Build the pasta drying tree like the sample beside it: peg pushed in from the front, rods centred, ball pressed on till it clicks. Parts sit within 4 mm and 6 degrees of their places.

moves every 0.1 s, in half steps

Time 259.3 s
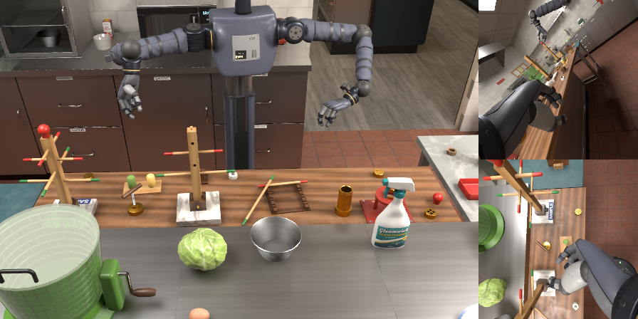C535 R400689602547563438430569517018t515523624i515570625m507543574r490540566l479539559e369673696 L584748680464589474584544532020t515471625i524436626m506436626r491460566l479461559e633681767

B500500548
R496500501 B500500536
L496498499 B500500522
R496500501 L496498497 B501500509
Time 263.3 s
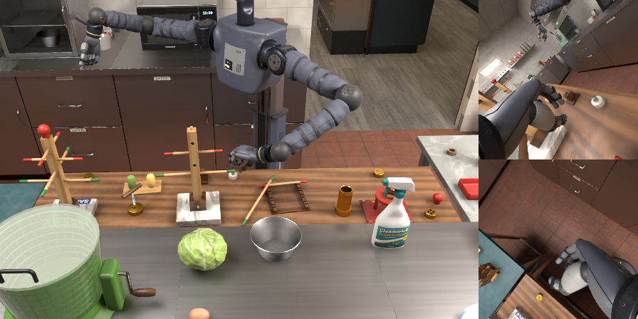C535 R319689714473563427477569568018t515523624i515570625m507543574r490540566l479539559e382673791 L483748601458589516573544447020t515471625i524436626m506436626r491460566l479461559e584682607

L502500500 B500500459
B500500466
L502500498 B500500473
R500498498 B500500481
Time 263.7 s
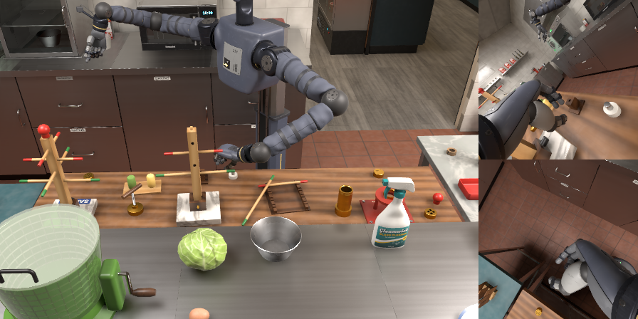C535 R319689735465563430484569570018t515523624i515570625m507543574r490540566l479539559e390673804 L470748604460589521567544440020t515471625i524436626m506436626r491460566l479461559e570682599

B500500490
R501500496 L502500498
hold
hold
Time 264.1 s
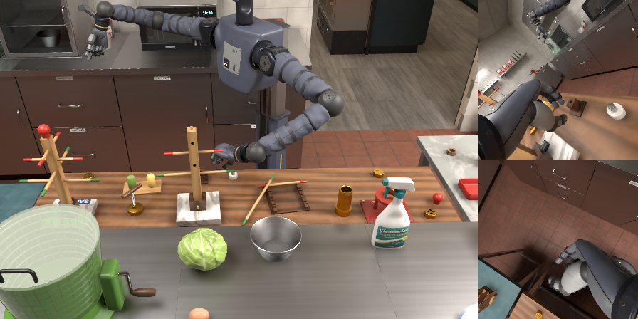C535 R319689738464563431485569570018t515523624i515570625m507543574r490540566l479539559e391673806 L468748605461589522565544438020t515471625i524436626m506436626r491460566l479461559e568681598

hold
hold
L514504498501500494500
L533510493502500488500
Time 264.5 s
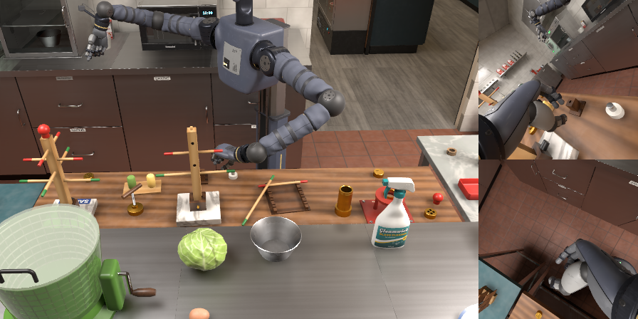C535 R319689737464563431485569571018t515523624i515570625m507543574r490540566l479539559e391673805 L470749605462590522566543438020t515471625i524436626m506436626r491460566l479461559e568680598

L558516489501502480500
L579524484502502472500
L591526474505500468500
L589524462505498466500
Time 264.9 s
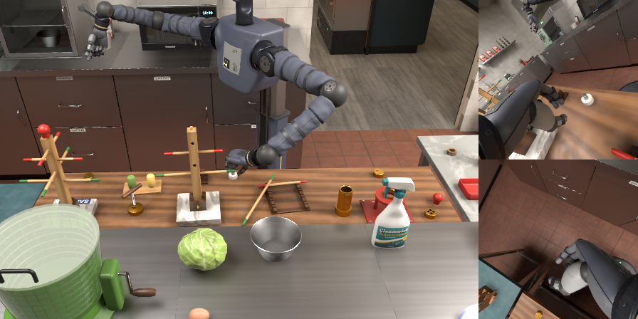C535 R319689737464563431485569570018t515523624i515570625m507543574r490540566l479539559e391673805 L487754600480595524573531439020t515471625i524436626m506436626r491460566l479461559e570671598

L575518439505494470500
L558512416504488476500
L538504401503482484500
L520500398502480488500
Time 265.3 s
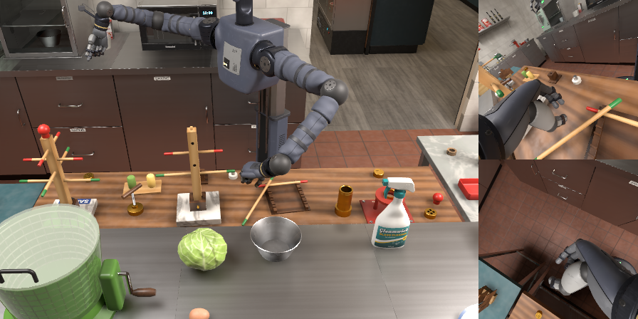C535 R319689737464563431485569571018t515523624i515570625m507543574r490540566l479539559e391673805 L500756583495596526582519447020t515471625i524436626m506436626r491460566l479461559e570672598

L510506412501482492500
L505514432501486496500
L501518466
L499520492498498498500
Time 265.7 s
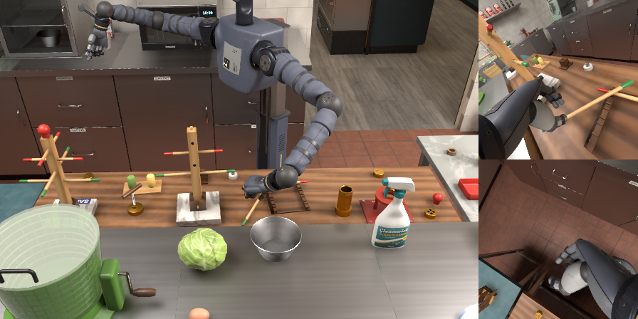C535 R319689737464563431485569571018t515523624i515570625m507543574r490540566l479539559e391673805 L502759569495596527588517456020t515471625i524436626m506436626r491460566l479461559e567684598

L500512502
hold
hold
hold
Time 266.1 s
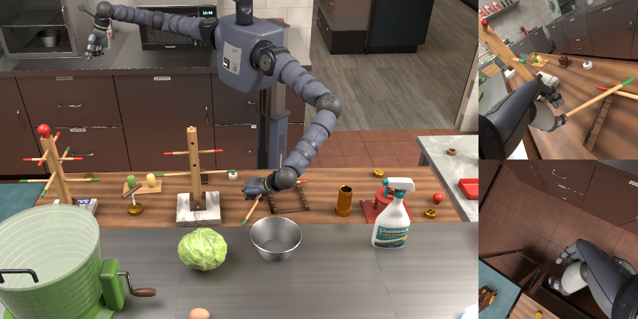C535 R319689738464563431485569571018t515523624i515570625m507543574r490540566l479539559e391673805 L502760569496597526588515456020t515471625i524436626m506436626r491460566l479461559e567685598

L499514504
L497528508500500502500
L496536510
L499534508
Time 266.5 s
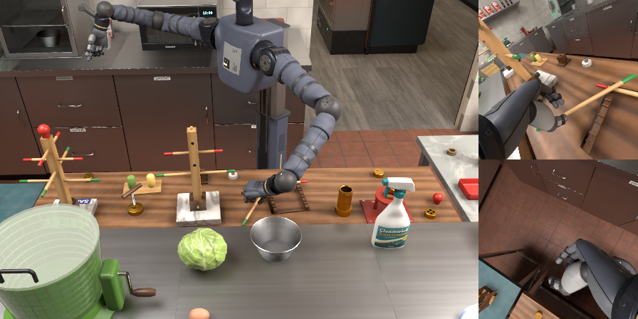C535 R319689737464563431485569571018t515523624i515570625m507543574r490540566l479539559e391673805 L501765570495596526588516456020t515471625i524436626m506436626r491460566l479461559e566688598

L499530508
L499526506
L499518506
L499510504
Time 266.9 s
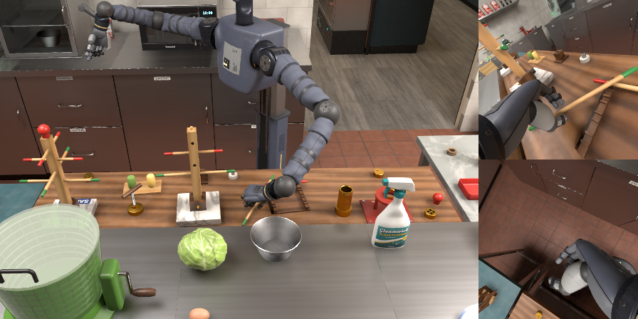C535 R319689737464563431485569571018t515523624i515570625m507543574r490540566l479539559e391673805 L501771572495596526588516456020t515471625i524436626m506436626r491460566l479461559e566692599

hold
hold
hold
Lt500494500i500506500m500506500
hold
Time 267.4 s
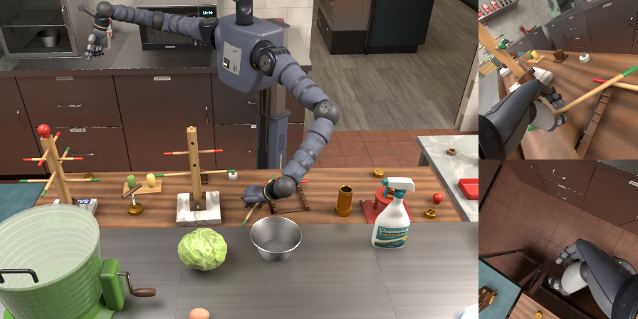C535 R319689737464563431485569571018t515523624i515570625m507543574r490540566l479539559e391673805 L501772572495596526588516456014t515468625i524439626m506439626r491460566l479461559e566692599

Lt500494499i500507499m500507499
Lt500494499i500507499m500507499
Lt500497500i500506500
Lt500498499i499500500m500501499
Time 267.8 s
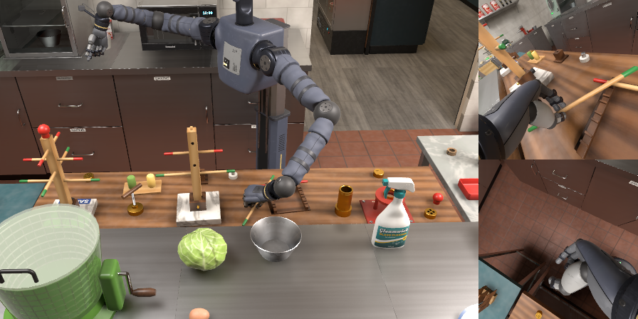C535 R319689737464563431485569571018t515523624i515570625m507543574r490540566l479539559e391673805 L501771572495596526588516456006t515465625i524445626m506444626r491460566l479461559e566692599

Lt500493498i499501499m500502498r500499498l500500499
L502502500r500500497l501500497
Lt501493498i500503499m500504499
Li499504499r500500497l501500497
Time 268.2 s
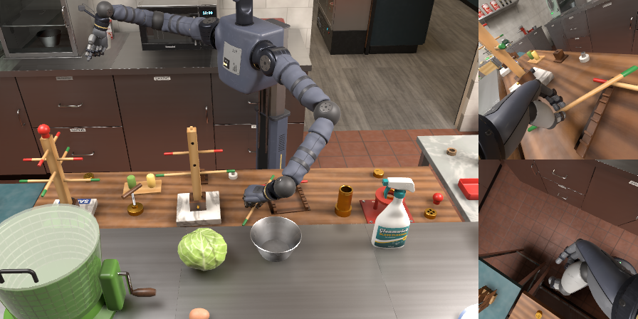C535 R319689737464563431485569571018t515523624i515570625m507543574r490540566l479539559e391673805 L501772572495596526588516456005t515464624i524444626m507443626r491460563l479461557e566692599

Lr500500497
Ll500499498
Lm499504498r499499498
Lt500497499i500502499m500502499r500499500
Lt500499500i501500500m501500500r500500501l500501501
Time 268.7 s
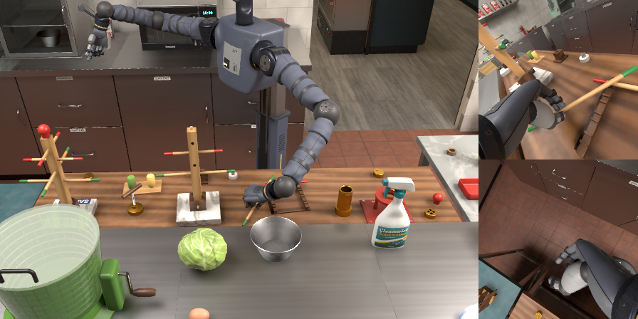C535 R319689737464563431485569571018t515523624i515570625m507543574r490540566l479539559e391673805 L501772572495597526588516456005t515464624i523444626m506444626r490459560l479460554e566692599

Lt500501500i500498500m500498500l500501501
Lt500503500i500497500m500497500
Lt500504500i500496500m500496500
Li500497500m500497500
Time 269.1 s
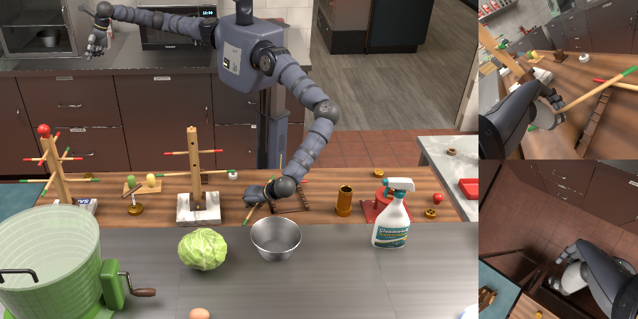C535 R319689737464563431485569571018t515523624i515570625m507543574r490540566l479539559e391673805 L501772572496597526588516456011t515467625i524441626m507441626r491460561l479461555e566692599

Lt500501500i500497500m500497500r500500502l501500502
Ll500500502
L500502500t500499500i500499500m499500500r500500502
L500504500r500500502l500500502
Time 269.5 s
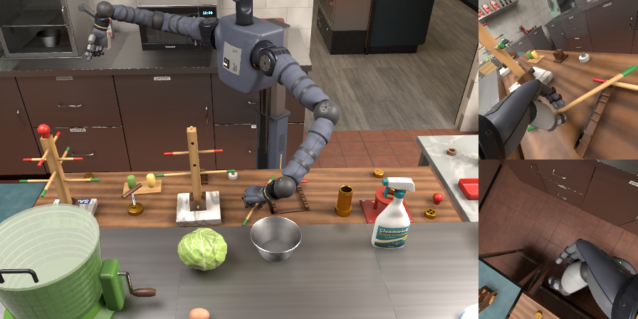C535 R319689737464563431485569571018t515523624i515570625m507543574r490540566l479539559e391673805 L501772572495596526588516456015t515468625i524438626m506438626r491460563l479461557e566692599

L500504502
Lr499500502l500500502
hold
L500500500
hold
Lt500494500i500506500m500506500
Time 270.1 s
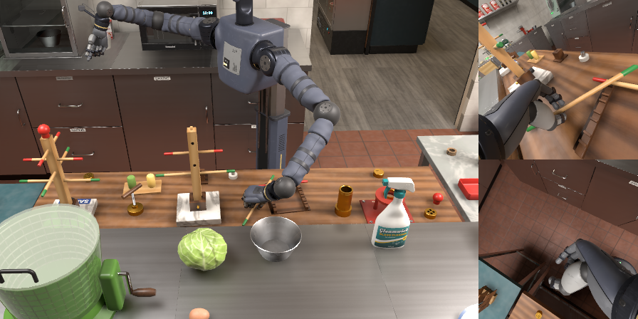C535 R319689737464563431485569571018t515523624i515570625m507543574r490540566l479539559e391673805 L501773572495597526588516456014t515467625i524438626m506439626r490460566l478461560e565693599

hold
Lt500494500i500506500m500506500
Lt500498499i500502499m500502499
Lt501493497i499503498m500504497r500500499l501500499
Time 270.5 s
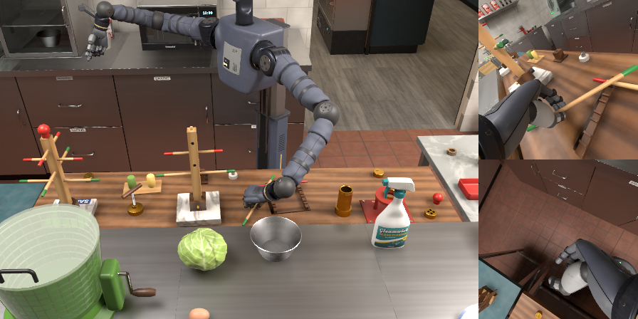C535 R319689737464563431485569571018t515523624i515570625m507543574r490540566l479539559e391673805 L501772572495597526588516456007t515465625i524443626m506443626r490460566l478461560e565693599

Lr500500497l501500497
Lt501492497i499503499
Lt500493498r500500497l501500497
Lm500504499r500500497
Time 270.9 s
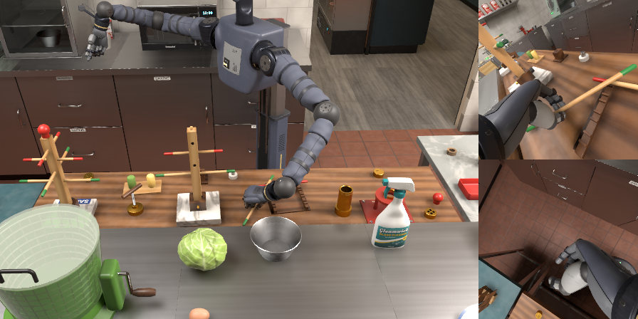C535 R319689737464563431485569571018t515523624i515570625m507543574r490540566l479539559e391673805 L501773572495596526588516456006t515464624i524443625m506443625r490460562l479461556e565693599

hold
Lr500499498l500499498
hold
L500494500
L500486500
L500468498498500500500r500499499l500499499
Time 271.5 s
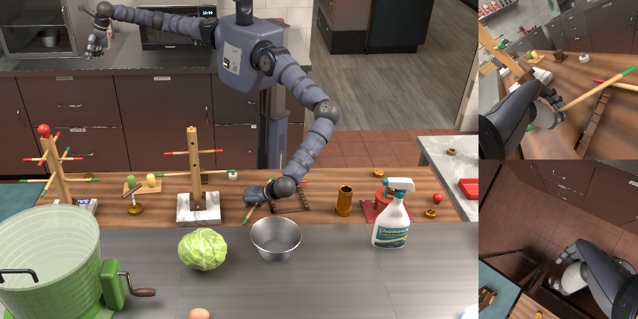C535 R319689737464563431485569571018t515523624i515570625m507543574r490540566l479539559e391673805 L501771572495596526588516456006t515464624i524443625m507444626r490459560l479460554e566692599

L501444496498498498500
L503422492499498494500
L504406485496498489500
L503396478496498487500
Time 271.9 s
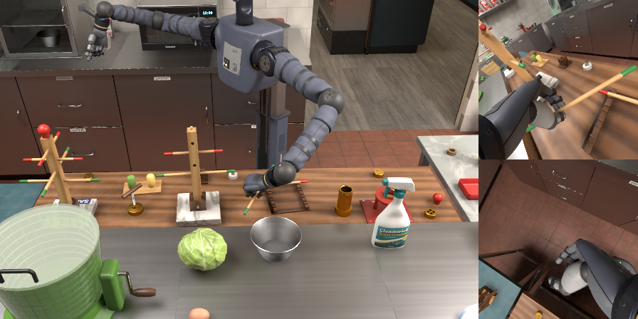C535 R319689737464563431485569571018t515523624i515570625m507543574r490540566l479539559e391673805 L502755570500597523589511457006t515464624i524443625m507444626r490459559l478459553e569678598

L502394476496498487500
L493402467495494493500
L479412452496490499500
L461426441497486508500
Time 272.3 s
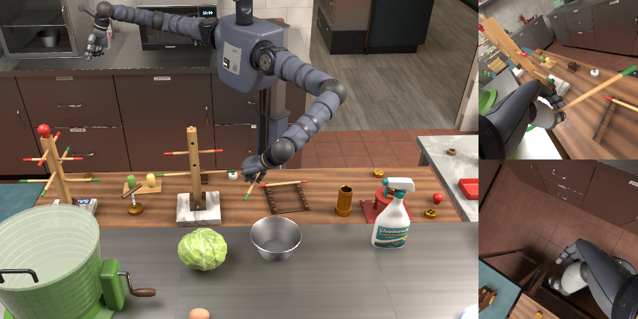C535 R319689738464563431485569570018t515523624i515570625m507543574r490540566l479539559e391673805 L500733562504598520592504460006t515464624i524443625m507444626r490459559l478459553e569673597

L446444433497482516500
L437462427499480520500e441574478
L431476426500478524500
L426484428498478528500
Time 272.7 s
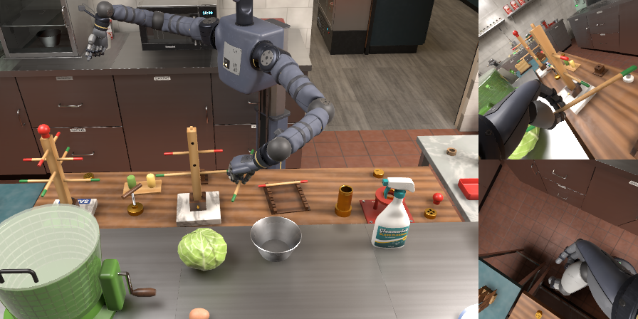C535 R319689737464563431485569571018t515523624i515570625m507543574r490540566l479539559e391673805 L486724546486597519595518475006t515464624i524443625m507444626r490459559l478459553e557688593

L426492428497478530500
L426496428497478530500
L426498428497476530500
L426500428497476530500
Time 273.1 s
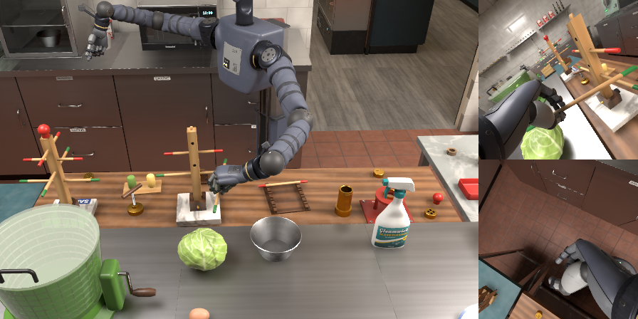C535 R319689737464563431485569571018t515523624i515570625m507543574r490540566l479539559e391673805 L471722532465593515592537488006t515464624i524443625m507444626r490459559l478459553e539695589

L426500430497478530500
L436500447496480526500
L451500474497484518500
L473502494496490512500
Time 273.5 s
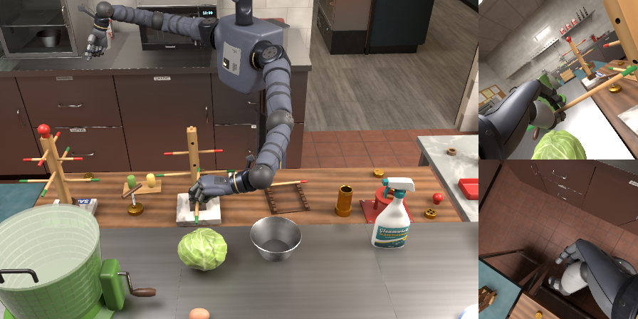C535 R318689737464563431485569571018t515523624i515570625m507543574r490540566l479539559e391673805 L453721520444583507583556503006t515464624i524443625m507444626r490459559l478459553e523695588

L491502507
L501500508500498502500
L501500504
hold
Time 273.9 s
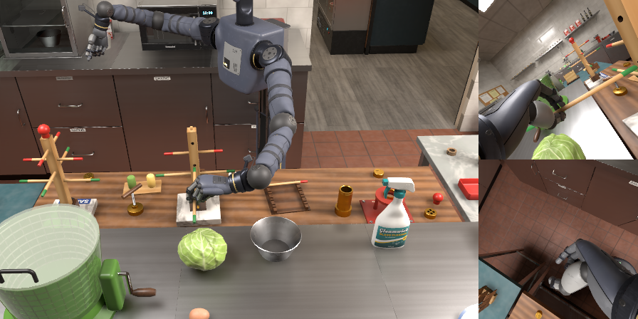C535 R319689737464563431485569571018t515523624i515570625m507543574r490540566l479539559e391673805 L452721521442581505582558504006t515464624i524443625m507444626r490459559l478459553e526698589

hold
hold
L501496504
L503494509
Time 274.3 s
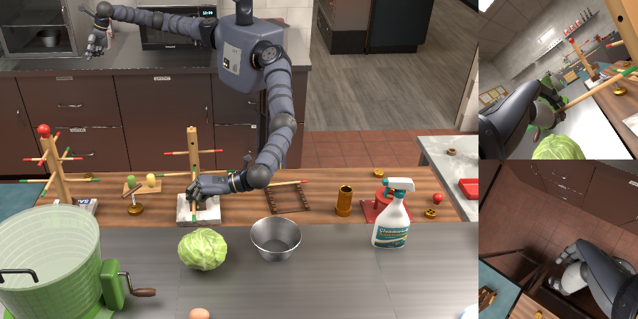C535 R319689737464563431485569571018t515523624i515570625m507543574r490540566l479539559e391673805 L452721521442581505582558504006t515464624i524443625m507444626r490459559l478459553e527699589

L503496509
L501498508
L498500512e520502503
L498500514
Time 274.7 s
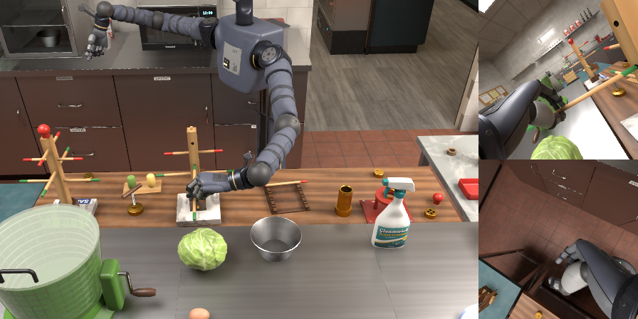C535 R319689737464563431485569571018t515523624i515570625m507543574r490540566l479539559e391673805 L452720523442581505582558504006t515464624i524443625m507444626r490459559l478459553e530700590

hold
hold
hold
Lt501492498
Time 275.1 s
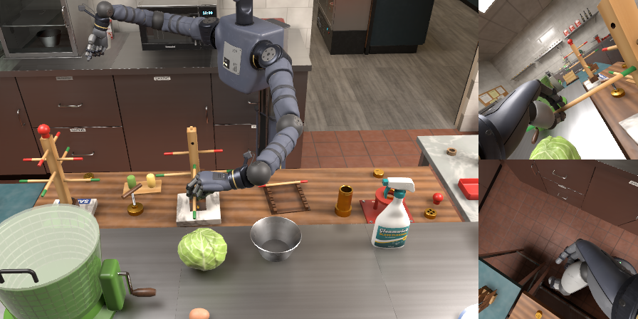C535 R319689737464563431485569571018t515523624i515570625m507543574r490540566l479539559e391673806 L452720524442581505582558504006t515464624i524443625m507444626r490459559l478459553e532700590

hold
hold
L500500510
L499502518502502500500
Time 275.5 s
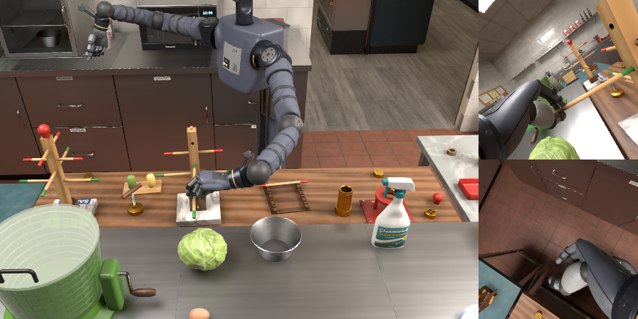C535 R319689737464563431485569571018t515523624i515570625m507543574r490540566l479539559e391673806 L452721526442581505582558504006t515464624i524443625m507444626r490459559l478459553e533701591

L498504526
L496502538502500500500
L497500554
L498500566
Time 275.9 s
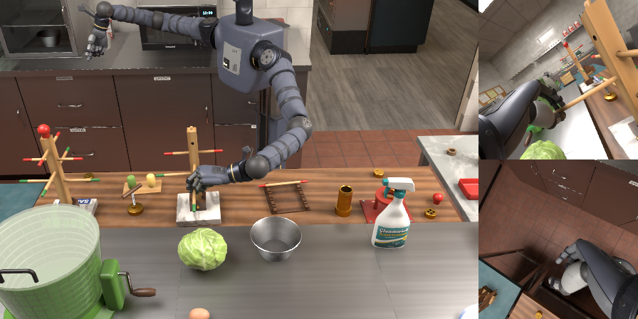C535 R319689737464563431485569571018t515523624i515570625m507543574r490540566l479539559e391673805 L451721535442581506582558504006t515464624i524443625m507444626r490459559l478459553e542704594

L496500574
L494498578
L494498578
L494500576e554484517
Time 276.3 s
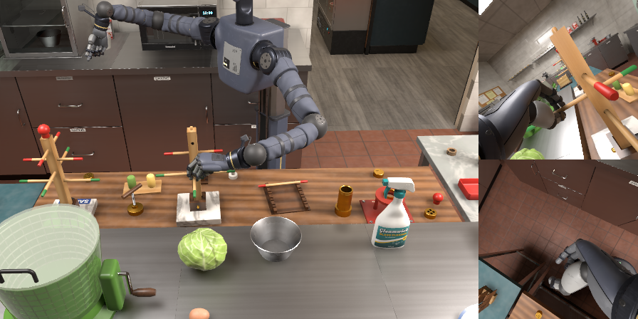C535 R319689737464563431485569571018t515523624i515570625m507543574r490540566l479539559e391673805 L450721552442581506582558504006t515464624i524443625m507444626r490459559l478459553e555705598

L494500562
L497500546
L498500528
L499500516
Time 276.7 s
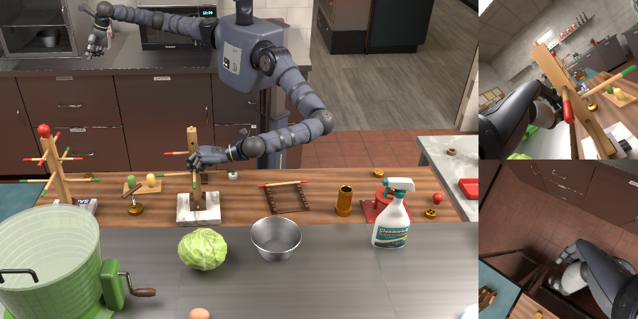C535 R319689737464563431485569571018t515523624i515570625m507543574r490540566l479539559e391673805 L450721561442581506582558504006t515464624i524443625m507444626r490459559l478459553e562702600

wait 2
L500500500
hold
Lt501494499i500502500m499503499
Lt500498500i500501500m500501500
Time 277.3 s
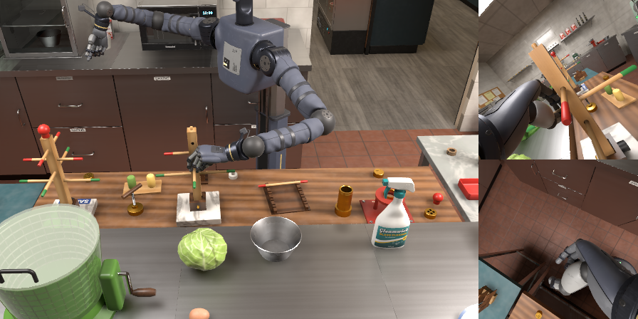C535 R319689737464563431485569571018t515523624i515570625m507543574r490540566l479539559e391673805 L450721562442581506581558504006t515464625i524443626m506443626r490459559l478459553e563702601

Lt500501500i500499500m500499500
Lt500502500i500498500m500498500
Lt500503499i500496499m500497499
Lt500504500i500495500m500496500
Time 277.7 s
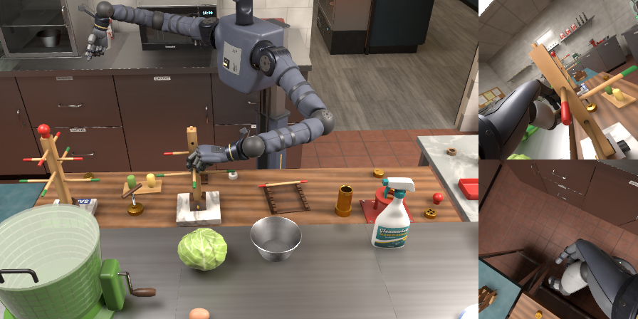C535 R319689737464563431485569571018t515523624i515570625m507543574r490540566l479539559e391673805 L450721562442581506581558504012t515467624i524440625m506441626r490459559l478459553e563702601

Lt500504500m500494500r500500502l500500502
Li500497500m500496500r500500503l500500503
Lr500500504l500502505
Ll501502503
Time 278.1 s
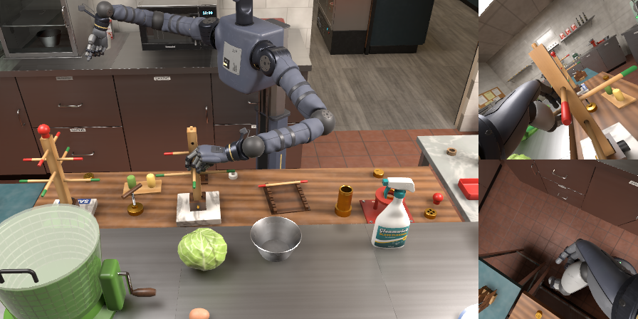C535 R319689737464563431485569571018t515523624i515570625m507543574r490540566l479539559e391673805 L450721562442581506581558504019t515470625i524436625m506436626r490459563l478460557e563702601

Lr500500502l501501503
Lr500500502
hold
L502498500r500501501
Lr500501501
L504492499
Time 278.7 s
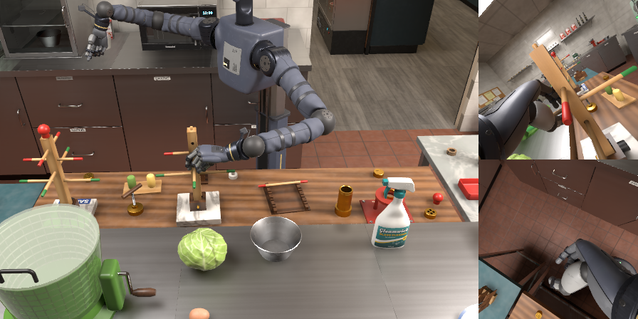C535 R319689737464563431485569571018t515523624i515570625m507543574r490540566l479539559e391673805 L450721562442581506581558504019t515470625i524436625m506436626r490459565l479461559e563702601

L511488498500502500500
L527484494496506497500
L543486487492512497500
L546506479488520496500
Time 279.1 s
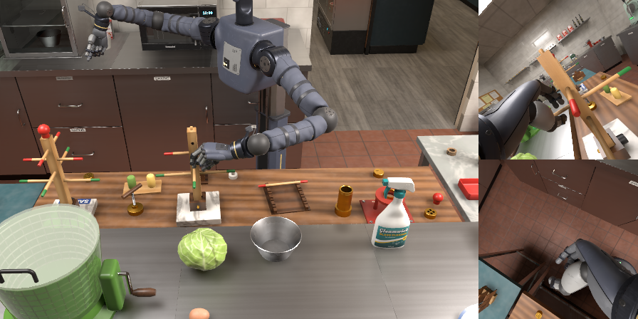C535 R319689737464563431485569571018t515523624i515570625m507543574r490540566l479539559e391673805 L455718560443582507582557499019t515470625i524436625m506436626r490460566l479461559e565700601

L545528475483528495500
L543538472483530495500
L543540472483530495500
L543540474481530493500
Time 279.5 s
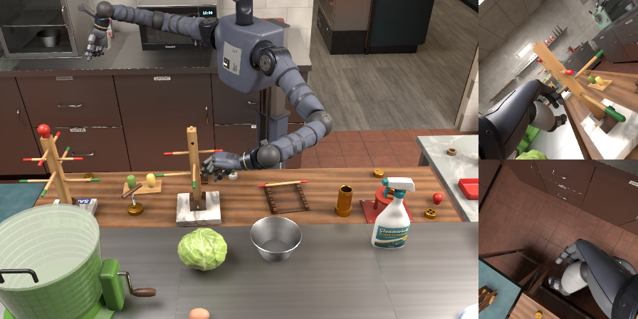C535 R319689737464563431485569571018t515523624i515570625m507543574r490540566l479539559e391673805 L465725554447585508581553474019t515470625i524436625m506436626r490460566l479461559e560704600

L543538474481530493500
L544538477483530493500
L546538481483530493500
L547536487485530494500
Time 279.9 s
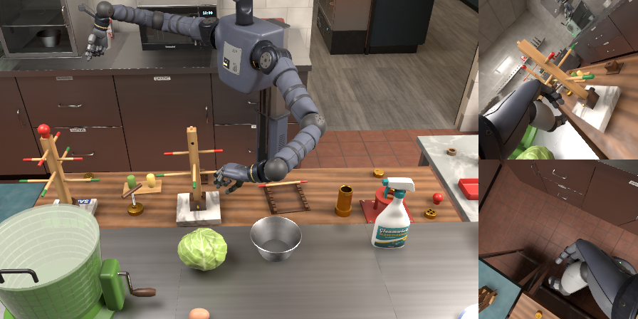C535 R319689737464563431485569571018t515523624i515570625m507543574r490540566l479539559e391673805 L475734549453588507574544449019t515470625i524436625m506436626r490460566l479461559e553704597

L547536495487532492500
L550534506489534490500
L550532516491532491500
L550530526494532489500e509488497
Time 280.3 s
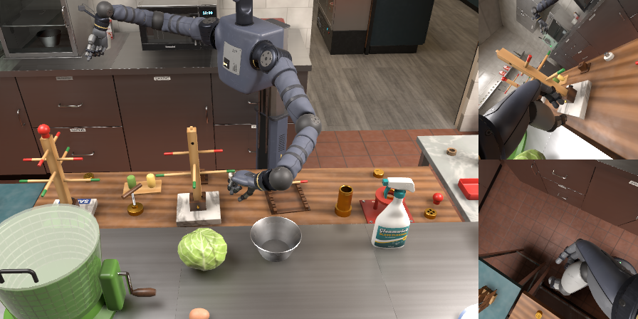C535 R319689737464563431485569571018t515523624i515570625m507543574r490540566l479539559e391673805 L486742550460591510561535429019t515470625i524436625m506436626r490460566l479461559e550703595

L553528537496534487500
L553524549500534488500
L551524561504532486500
L550520571506530485500
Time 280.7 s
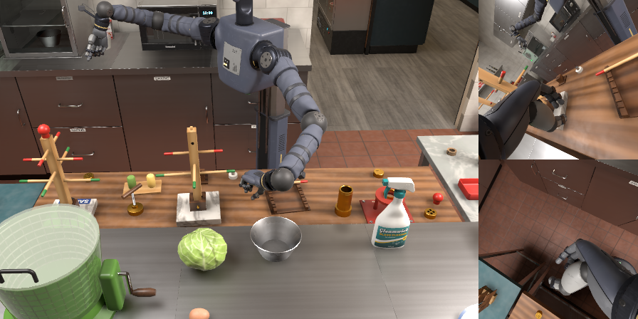C535 R319689737464563431485569571018t515523624i515570625m507543574r490540566l479539559e391673805 L499748561472594518544529415019t515470625i524436625m506436626r490460566l479461559e555701597

L550516579507530483500
L549514585509530483500
L549516587508530485500e545460511
L547516584508530485500e536452506
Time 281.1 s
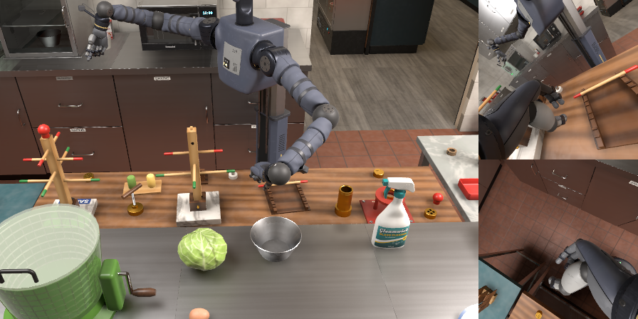C535 R319689737464563431485569571018t515523624i515570625m507543574r490540566l479539559e391673805 L511752579489596527526529408019t515470625i524436625m506436626r490460566l479461559e566694600

L546516582508528485500
L537520571508522489500
L528526555506516491500
L515524533503508494500
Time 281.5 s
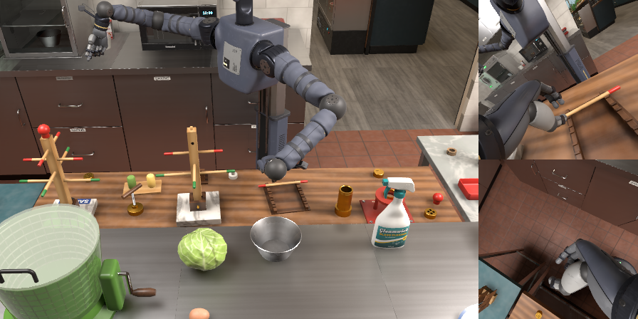C535 R319689738464563431485569571018t515523624i515570625m507543574r490540566l479539559e391673805 L520756595504595532513532406019t515470625i524436625m506436626r490460566l479461559e571687600

L504520513
L499512504
hold
hold
